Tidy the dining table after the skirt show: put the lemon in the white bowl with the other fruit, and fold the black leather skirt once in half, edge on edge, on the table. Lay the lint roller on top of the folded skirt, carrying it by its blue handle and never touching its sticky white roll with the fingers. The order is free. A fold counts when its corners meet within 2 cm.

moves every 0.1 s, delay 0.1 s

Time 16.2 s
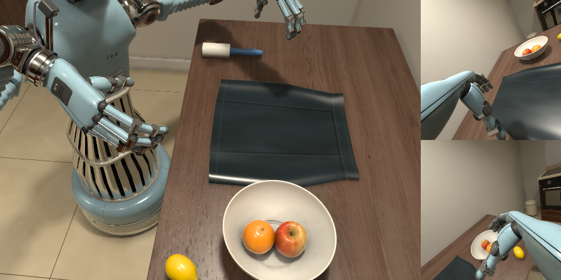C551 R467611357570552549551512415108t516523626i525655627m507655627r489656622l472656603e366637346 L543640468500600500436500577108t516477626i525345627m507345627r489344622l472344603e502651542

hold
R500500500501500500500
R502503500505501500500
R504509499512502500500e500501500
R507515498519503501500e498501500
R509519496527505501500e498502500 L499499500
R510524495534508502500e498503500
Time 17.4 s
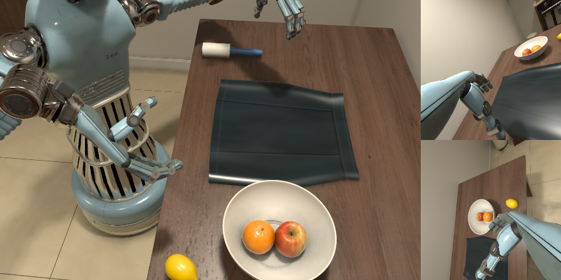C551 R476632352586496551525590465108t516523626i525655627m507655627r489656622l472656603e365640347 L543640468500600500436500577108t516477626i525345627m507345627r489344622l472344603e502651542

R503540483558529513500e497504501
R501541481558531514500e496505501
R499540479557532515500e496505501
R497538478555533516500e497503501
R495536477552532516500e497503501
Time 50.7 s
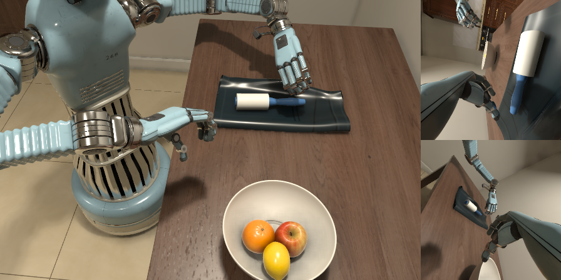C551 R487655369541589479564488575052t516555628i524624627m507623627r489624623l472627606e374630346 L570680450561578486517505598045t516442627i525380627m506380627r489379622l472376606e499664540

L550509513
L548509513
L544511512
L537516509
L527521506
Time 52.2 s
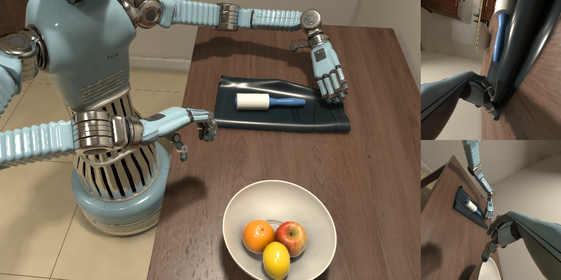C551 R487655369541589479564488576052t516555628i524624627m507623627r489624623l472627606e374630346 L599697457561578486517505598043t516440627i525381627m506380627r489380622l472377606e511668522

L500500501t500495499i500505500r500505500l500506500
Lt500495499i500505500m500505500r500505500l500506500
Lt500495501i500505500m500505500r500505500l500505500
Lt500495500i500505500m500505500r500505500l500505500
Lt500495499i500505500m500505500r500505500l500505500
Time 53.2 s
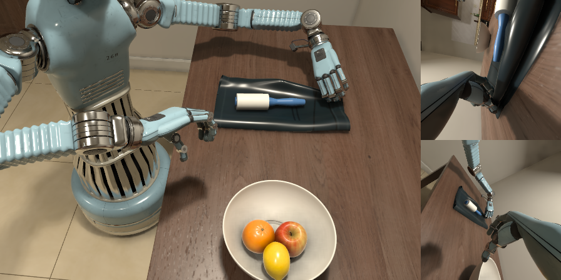C551 R487655369541589479564488575052t516555628i524624627m507623627r489624623l472627606e374630346 L599697457561578486517505598015t516426627i525394627m507396627r489396622l472395606e511668522

Lt500502501i500501500m500505500r500505500l500505500
Lt500504501i500499500m500505500r500505500l500505500
Lm500505500r500505500l500505500
Lm500505500r500505500l500505500
Lm500506500r500505500l500505500
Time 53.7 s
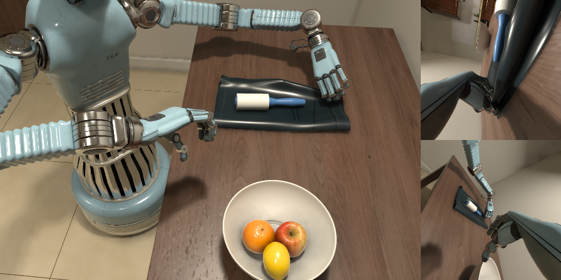C551 R487655369541589479564488576052t516555628i524624627m507623627r489624623l472627606e374630346 L599697457561578486517505598017t516432628i525394627m507402628r489404622l472403606e511668522

Lm500506499r500505500l500505500
Lm500507499r500504500
Lt500489497i500502500m499502499r500498500l501497500
Lt501482495i499506499m499504498
Lt501478493i499510498m499506498r500498500l500497500
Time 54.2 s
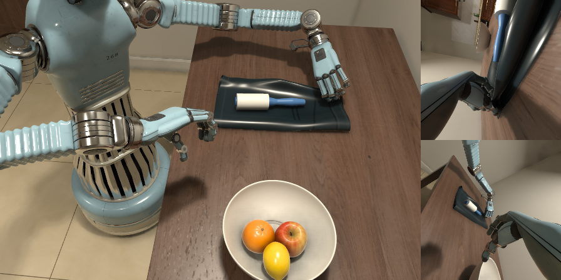C551 R487655369541589479564488576052t516555628i524624627m507623627r489624623l472627606e374630346 L599697457561578486517505598007t517425627i525396627m506406627r489406622l473404606e511668522

Lt501481493i499510498m500506498
L500500501
hold
hold
hold
L500500502
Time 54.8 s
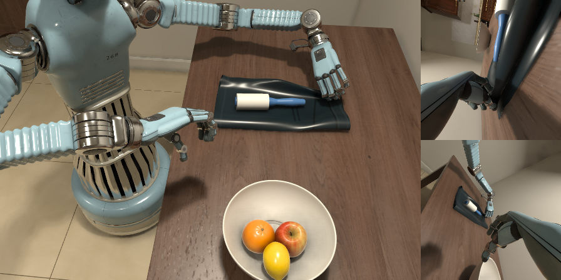C551 R487655369541589479565488575052t516555628i524624627m507623627r489624623l472627606e374630346 L599697457561578486517505598002t517421625i525399627m507405627r489406622l472403606e511668522

hold
hold
L501501501
hold
L500500502
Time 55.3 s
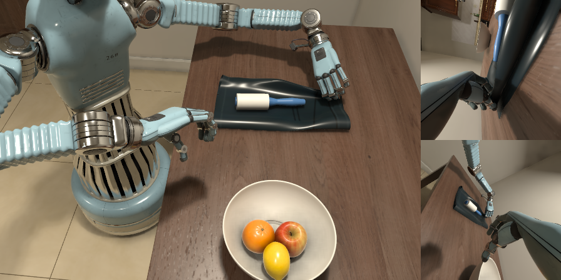C551 R487655369541589479564488575052t516555628i524624627m507623627r489624623l472627606e374630346 L599697458561578486517505598002t517421625i525399627m507405627r489406622l472403606e511668522

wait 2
L501500501
hold
L500500501
hold
L500501501
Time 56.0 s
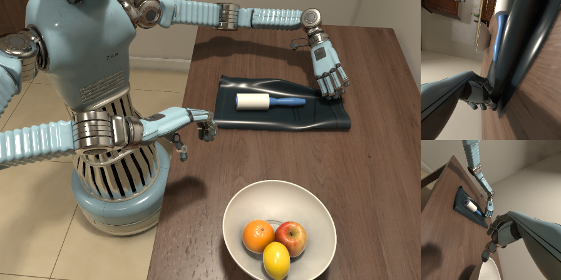C551 R487655369541589479564488576052t516555628i524624627m507623627r489624623l472627606e374630346 L599697458561578486517505598002t517420625i525399627m507405627r489406622l472403606e511668522

hold
hold
L501498501
L503496503
L504496504
L505497504
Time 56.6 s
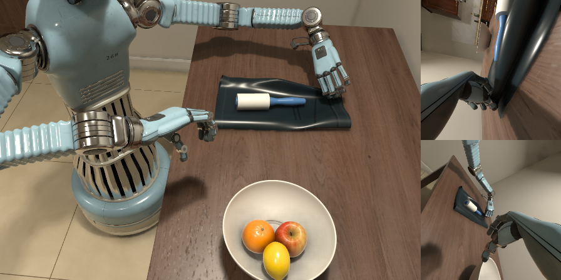C551 R487655369541589479564488576052t516555628i524624627m507623627r489624623l472627606e374630346 L600696459561578486517505598002t517420625i525399627m507405627r489406622l472403606e512667522

L505500504
L504503504
L503502503
hold
hold
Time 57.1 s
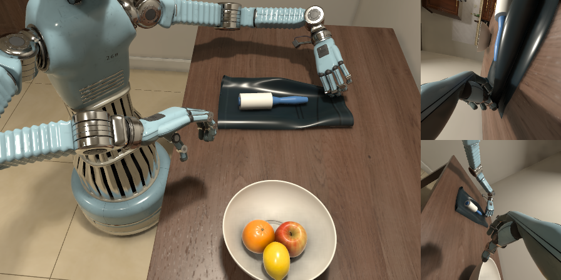C551 R487655369541589479564488576052t516555628i524624627m507623627r489624623l472627606e374630346 L602697461561578486517505598002t517420625i525399627m507404627r489406622l472403606e513666520

hold
hold
hold
L500499501t499491498i499505499m499506499r500499500l500499501
L500498502t499499501i500497500m499496501r500490501l500491502
L500497502t499514503i500486501m500482501r500484501l499483501
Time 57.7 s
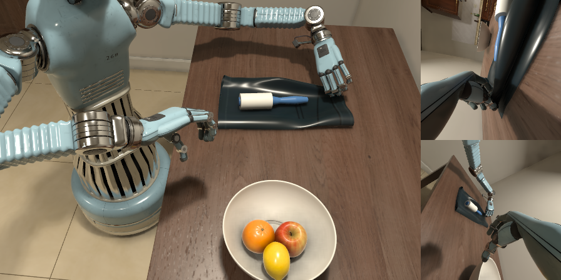C551 R487655369541589479564488575052t516555628i524624627m507623627r489624623l472627606e374630346 L602696461561578486517505598004t517421626i525398627m507404627r489403623l472401607e513666521

L500496503t499521502i500481501m500477501r500480501l500478499
L500491505t499522500i500483500m500480499l500483499
L499485507t500511499i500492499m500491499r500488499l501490499
L491472505t500502499i500499500
L481462501t500502499r500496499
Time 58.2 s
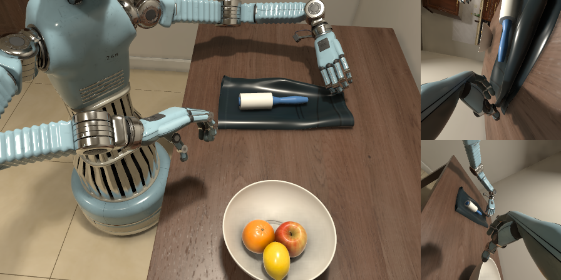C551 R488655369541589479564488576052t516555628i524624627m507623627r489624623l472627606e374630346 L601689464561578486517505598048t516443629i525379627m507379627r489380623l472377607e512663524

L468465495t500499499
L459474489e479494532
L458481487
L460484488
L466488490
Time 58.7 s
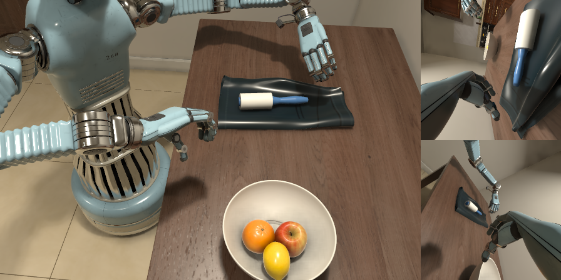C551 R487655369541589479564488576052t516555628i524624627m507623627r489624623l472627606e374630346 L580675459562578487516504599046t516442628i525380628m507379627r489379622l472376607e502660539

L474490492
L485495495
hold
hold
hold
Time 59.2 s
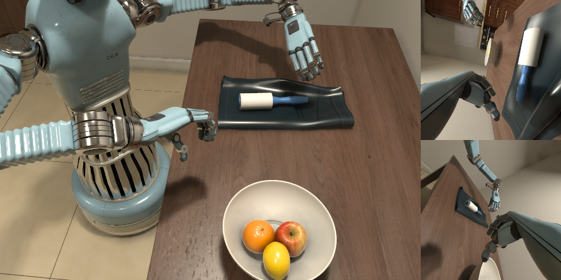C551 R487655369541589479564488576052t516555628i524624627m507623627r489624623l472627606e374630346 L573672457561578486517504599046t516442628i525380628m507379627r489379622l472376607e499660542

L513506503501500502500
L528513506503500505500
L538518508505500507500
L542519509506499507500
L542519510505499506500
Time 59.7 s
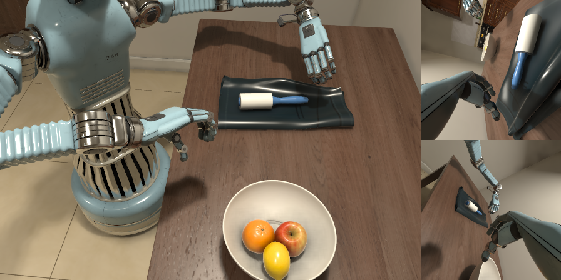C551 R487655369541588479565488575052t516555628i524624627m507623627r489624623l472627606e374630346 L588680460553584491517500599046t516442628i525380628m507379627r489379622l472376607e509656532

L539520510505499506500
L529522510504499504500
L519524510503499501500
L511524510502499500500
L507521509
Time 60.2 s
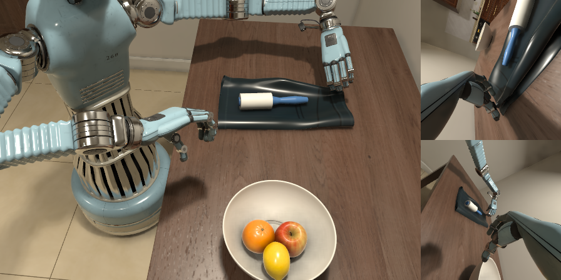C551 R487655369541588479565488575052t516555628i524624627m507623627r489624623l472627606e374630346 L602692466548588496516496599046t516442628i525380628m507379627r489379622l472376607e518655516

L505517507
L504511506
L502505503
hold
hold
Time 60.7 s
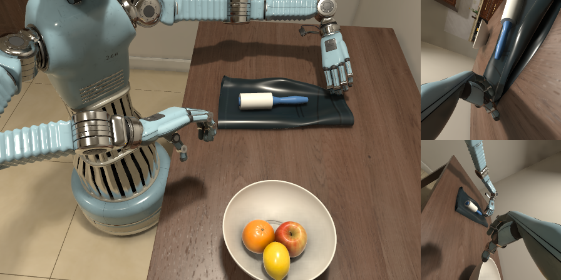C551 R487655369541589479564488575052t516555628i524624627m507623627r489624623l472627606e374630346 L604697468548588496516496599046t516442628i525379627m507379627r489379622l472376607e519656513

hold
L500493500
L500483500
L496472499499500499500
L489465496498500498500
L475470491498500497500
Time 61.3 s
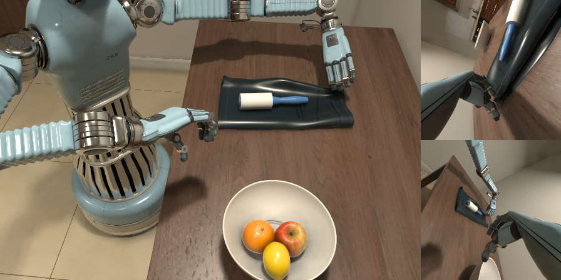C551 R487655369541589479564488576052t516555628i524624627m507623627r489624623l472627606e374630346 L602688468549587496516496599046t516442628i525380628m507379627r489379622l472376607e518653518

L464477488496500495500e476511541
L460482487495501494500
L461484487495501494500
L465486488495501495500
L469487489496501496500
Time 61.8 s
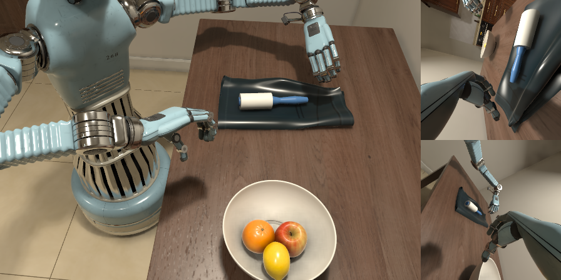C551 R487655369541589479564488576052t516555628i524624627m507623627r489624623l472627606e374630346 L584677461557581490515501599046t516442628i525380628m507379627r489379622l472376607e504659537

L473489491497501497500
L478491493497501497500
L488495496
hold
hold
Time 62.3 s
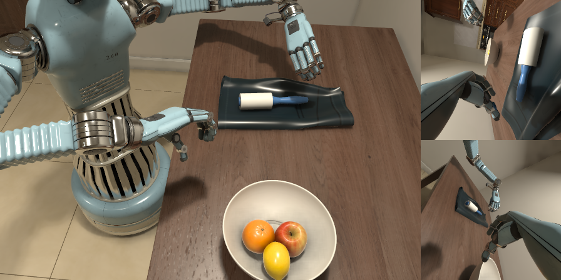C551 R487655369541589479564488576052t516555628i524624627m507623627r489624623l472627606e374630346 L573672457562578487516504599046t516442628i525380628m507379627r489379622l472376607e499661541

hold
L490510493500499500500t500501500r500502500l500502500
L482521485500497500500t500498500i500502500m500501500
L479528483500497500500m500502501
L479530484499497500500t500497500i500502500m500501500e488511506
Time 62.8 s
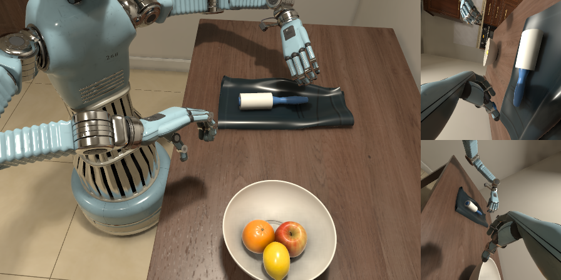C551 R487655369541589479564488575052t516555628i524624627m507623627r489624623l472627606e374630346 L568678453562578488514504599045t516442628i525381628m507380627r489380622l472378606e496665543

L485532489t500499500m500501500
L492531494t500498500i500502500m500501500
L497528498t500502500i500500499
L499522500500500500500t500499500i500502500
L499512500t500500499i500499500
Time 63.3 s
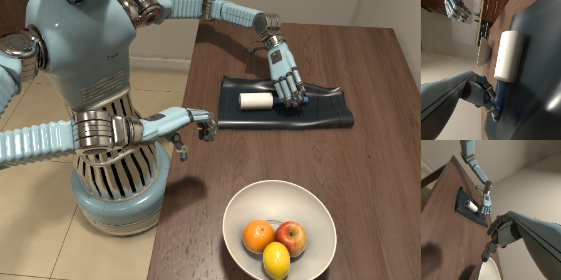C551 R487655369541589479564488576052t516555628i524624627m507623627r489624623l472627606e374630346 L563695448562578489511505599042t516440628i525382627m507382627r489381622l472378606e492672543

L499504500
hold
Lt500501500
Lt500495499i500505500m500505500r500505500l500505500
hold
Lt500495499i500505500m500505500r500505500l500505500
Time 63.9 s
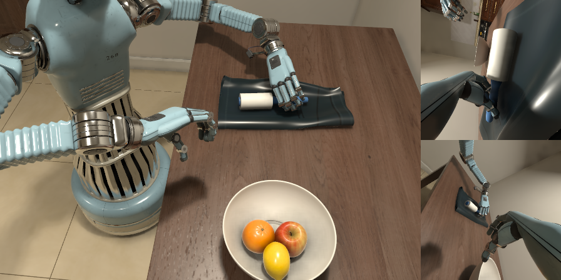C551 R487655369541589479564488575052t516555628i524624627m507623627r489624623l472627606e374630346 L563697448562578489511505599035t516436627i525385627m507384628r489383622l472381606e491672543

Lt500496502i500505500m500505500r500505500l500505500
Lt500495500i500505500m500505500r500505500l500505500
Lt500494499i500505500m500505500r500505500l500505500
Lt500497500i500505500m500505500r500505500l500505500
Lt500499500i500501499m500501499r500506500l500505500
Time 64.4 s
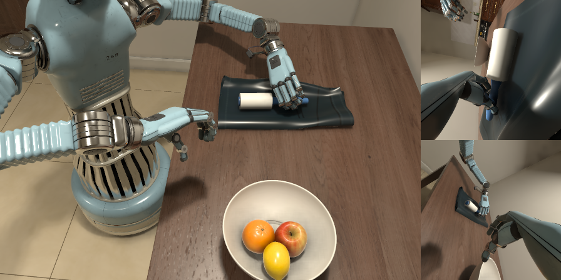C551 R487655369541589479564488576052t516555628i524624627m507623627r489624623l472627606e374630346 L563697448562578489511505599022t516429627i525391628m507391628r489391623l472389606e491672543

Lt500493499i499504499m499503499
Lt501486496i499508498m499504498
Lt501484496i499509498m500505499
Li499514498m500510498r500502500l500503500
Lt501484492m500511498r500504500l500505500
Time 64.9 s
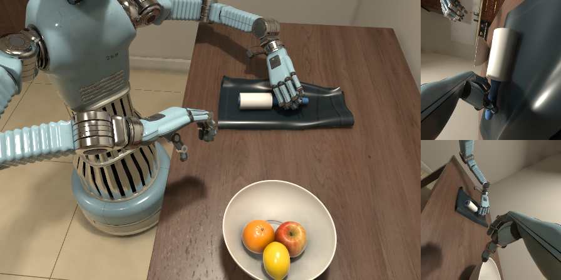C551 R487655369541589479564488576052t516555628i524624627m507623627r489624623l472627606e374630346 L563697448562578489511505599019t516427628i525392627m506390627r489396623l472393606e491672543

hold
Li499511497
Lt502486494i499508498m500508499r500502499
L500491499t502488496
L500476495
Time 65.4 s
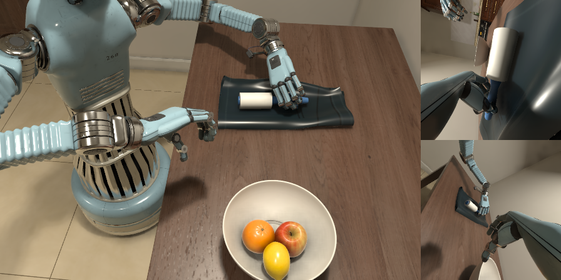C551 R487655369541589479564488576052t516555628i524624627m507623627r489624623l472627606e374630346 L563697448562578489511505599018t515428627i525395627m507392627r489399622l472398606e492672543

L499464487
L498461477500501500500t503485494r500501500
L498470466500503500500t503484494i498509498
L498486456500504501500t503483493i498510497m499509498
L497498451500505501500t502482493i498511497r500502500
